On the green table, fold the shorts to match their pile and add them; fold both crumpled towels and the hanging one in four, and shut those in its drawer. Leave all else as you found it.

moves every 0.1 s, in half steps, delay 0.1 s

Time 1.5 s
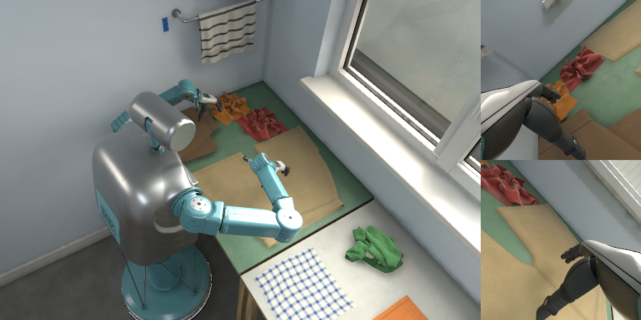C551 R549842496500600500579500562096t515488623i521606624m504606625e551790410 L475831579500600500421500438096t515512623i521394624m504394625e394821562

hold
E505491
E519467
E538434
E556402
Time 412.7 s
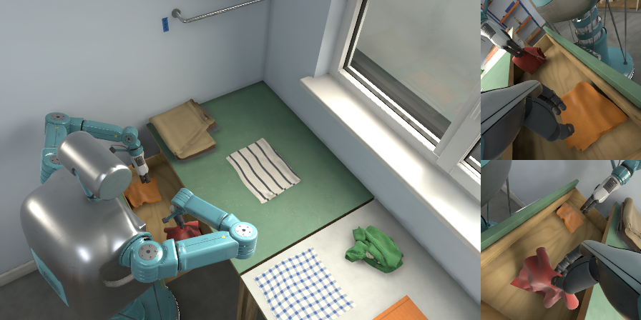C551 R454855443517594470452534581000t515539624i520553625m504554625e514789395 L400866510488598516442480579031t515476624i521431625m504430625e328792515

hold
hold
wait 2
R495500507
R489500515
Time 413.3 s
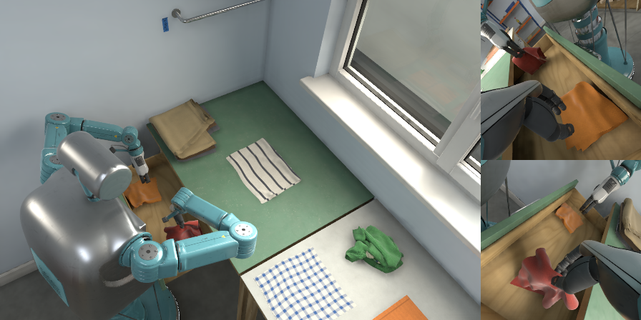C551 R454855444517594471452534581000t515539624i520553625m504554625e514789395 L400866509488598516442480579031t515476624i521431625m504430625e328792514

R484502525e488496529
R481502530
R480502534
R480504534
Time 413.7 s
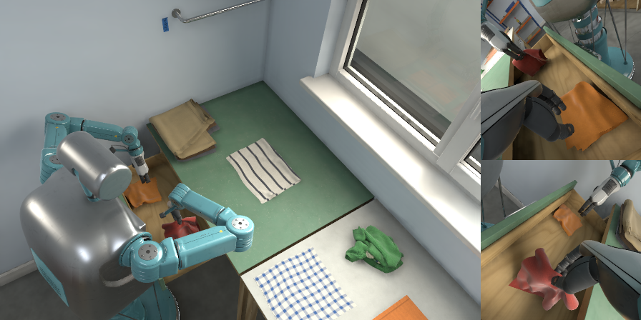C551 R450856450518594470452534581000t515539624i520553625m504554625e511789402 L400866510488598516442480579031t515476624i521431625m504430625e328792514

R480510534
R478514536
R478518536
R481522533
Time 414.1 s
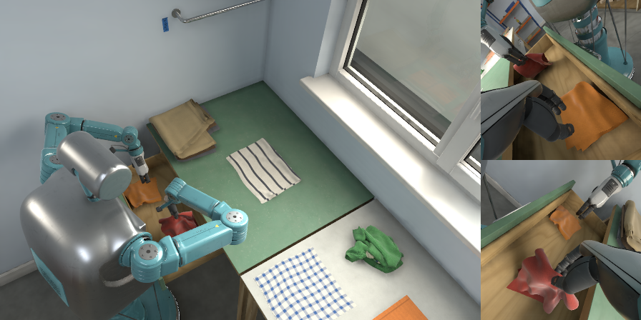C551 R445858457517594470452534581000t515539624i520553625m504554625e506792409 L400866510488598516442480579031t515476624i521431625m504430625e328792514

R481526530
R483528529
R484528525
R487528522
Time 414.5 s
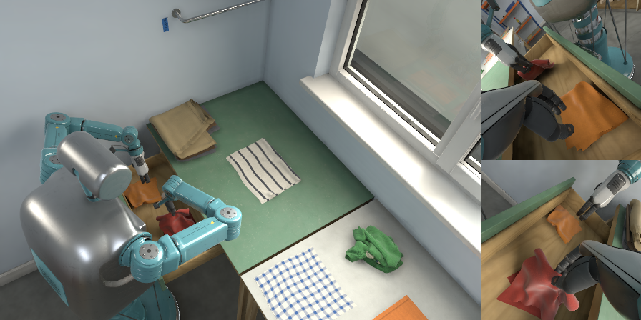C551 R441864463518594470452535581000t515539624i520553625m504554625e501795414 L400866510488598516442480579031t515476624i521431625m504430625e328792514

R491524516
R494518511
R497508505
hold
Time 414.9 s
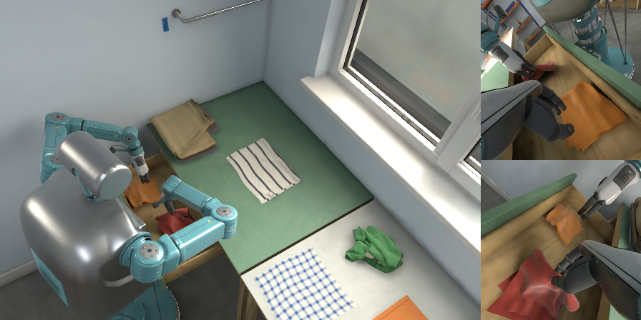C551 R440868466517594470452534581000t515539624i520553625m504554625e498798416 L400866510488598516442480579031t515476624i521431625m504430625e328792514

R500500500
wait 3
R498504504
R495510507
R492516512499500499500
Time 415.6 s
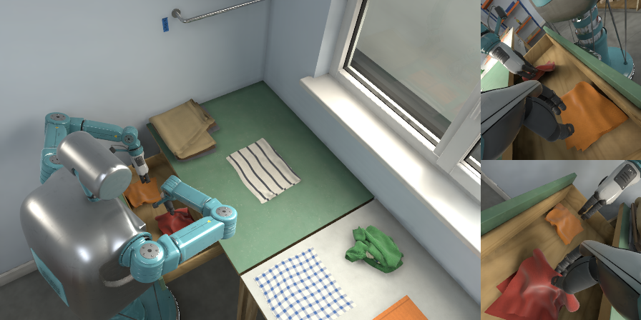C551 R439869467517594471452534581000t515539624i520553625m504554625e497799416 L400866510488598516442480579031t515476624i521431625m504430625e328792514

R491520516
R491522516499500499500
R491524516497500500500
R491524516497500500500e479506519
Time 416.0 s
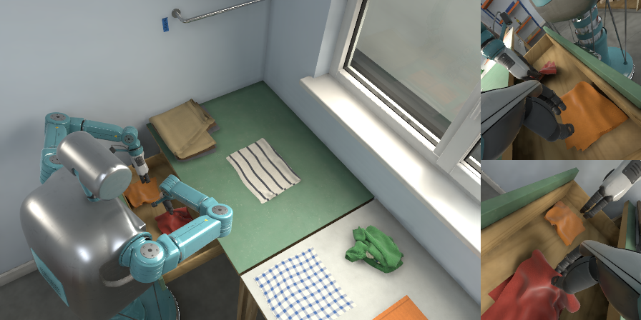C551 R437874470518593469452536580000t515539624i520553625m504554625e493801419 L400866510488598516442480579031t515476624i521431625m504430625e328792514

R489524515497500497500
R491524516497500497500
R489524515
R489524515499500499500
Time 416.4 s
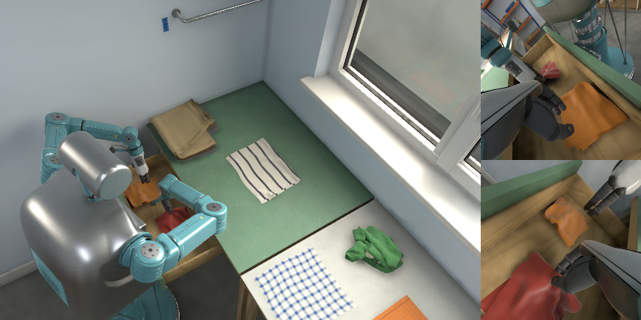C551 R435879473519592467453538579000t515539624i520553625m504554625e488803423 L400866510488598516442480579031t515476624i521431625m504430625e328792514

R492524515497500497500
R492520512
R495512510499500499500e484514503
R498506504e492512499
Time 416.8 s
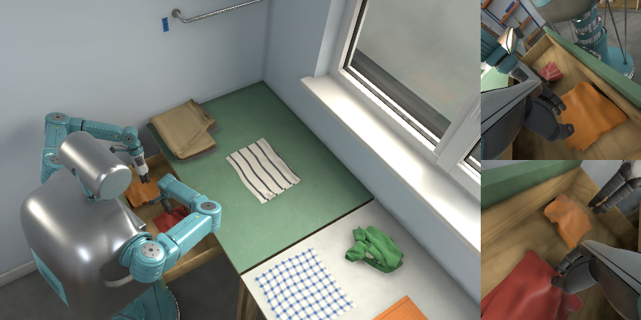C551 R434883476521591465453540579000t515539624i520553625m504554625e483806424 L400866510488598516442480579031t515476624i521431625m504430625e328792514

hold
R500500500
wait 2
Rt501511496i500493497m500497498
Rt501501499i501502500m500504500
Rt500489500i501513500m500513500
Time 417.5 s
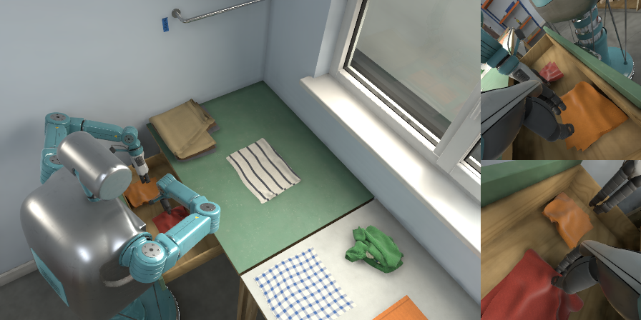C551 R434883476521591465453540579001t515539623i521554625m504555625e483806424 L400866510488598516442480579031t515476624i521431625m504430625e328792515

Rt500485501i500516501m500513501
Rt499485501i500514500m500512500
Rt500492500i500507500m500505500
Rt500497500i500502500
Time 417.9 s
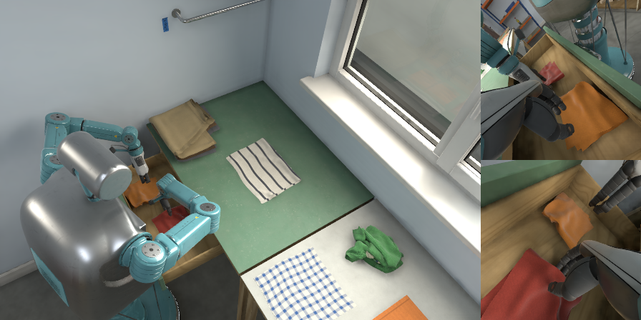C551 R434883476521591465453540579031t515524624i521570625m504570625e483806424 L400866510488598516442480579031t515476624i521431625m504430625e328792515

hold
hold
R499498501
hold
R498496504e496506498
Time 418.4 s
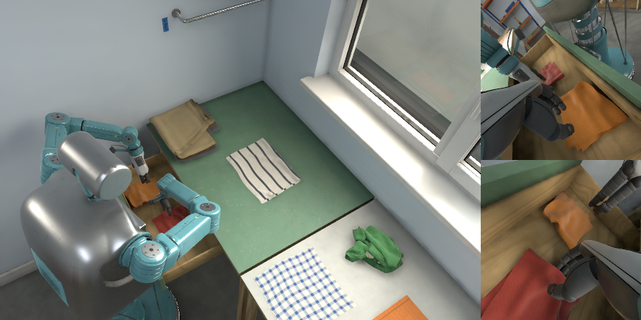C551 R433883476521591465453540579032t515523624i521570625m504570625e483806424 L400866510488598516442480579031t515476624i521431625m504430625e328792515

R497494505e495512497
R497494505e493512498
R495490507501500501500e497506500
R495482510503500503500
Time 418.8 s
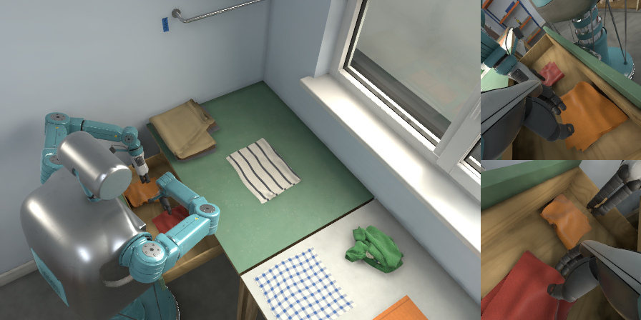C551 R433881477521592466453540579032t515523624i521570625m504570625e482808424 L400866510488598516442480579031t515476624i521431625m504430625e328792514

R495474507508500506500
R499468501514500506500
R506464492515500508500
R513460478516500509500
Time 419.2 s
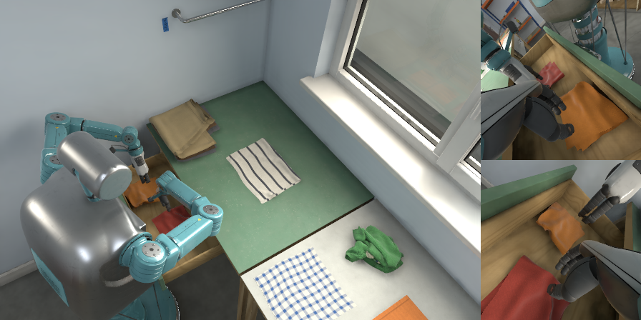C551 R432875478516595473452531582032t515523624i521570625m504570625e487807421 L400866510488598516442480579031t515476624i521431625m504430625e328792514

R519462464518500511500
R524466455516500509500
R525474453515500511500
R525484453514500509500
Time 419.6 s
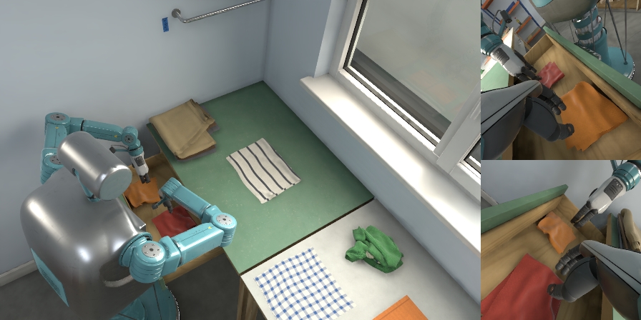C551 R437868470509599486450517585032t515523624i521570625m504570625e500806409 L400866510488598516442480579031t515476624i521431625m504430625e328792514

R525492453512500508500
R525496453512500508500
R525496456512500508500
R525498456509500508500
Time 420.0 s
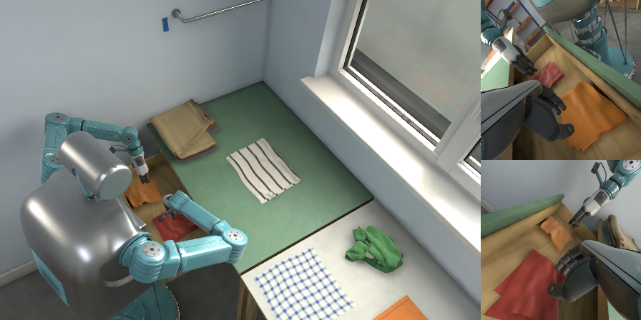C551 R442866461503600496449505586032t515523624i521570625m504570625e508807394 L400866510488598516442480579031t515476624i521431625m504430625e328792515

R522498462507500505500e523492448
R516500470505500503500
R510500481
R505500490
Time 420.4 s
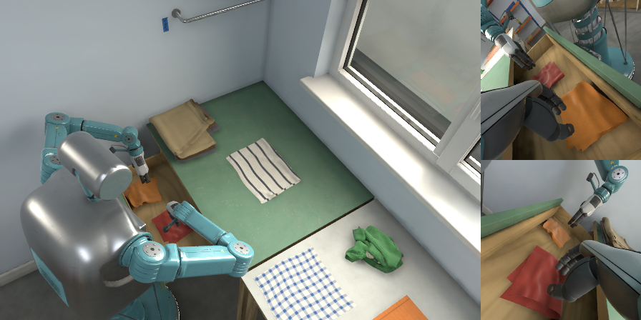C551 R446866454500600500449500586032t515523624i521570625m504570625e511806385 L400866510488598516442480579031t515476624i521431625m504430625e328792515

hold
hold
hold
R500508503
R501516507
